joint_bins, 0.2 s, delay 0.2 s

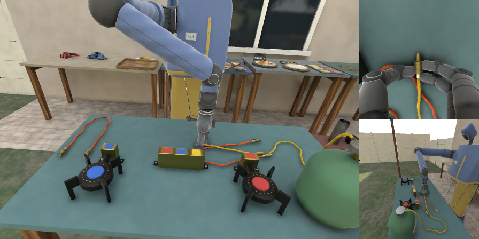R joints 98 18 -121 112 -61 -3 19, 629 -12 4, -1 -1 -100, -95 31 1, 9, tips 0 -18 158, 15 14 160, -15 14 159. Torso joints 768. Base. Camera 1338 -171 575, -86 6 -51, 4 100 4

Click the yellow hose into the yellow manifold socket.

135 129 128 131 128 132 92 0 128 128 128 128 128 128 128 128 128 128 128 128 128
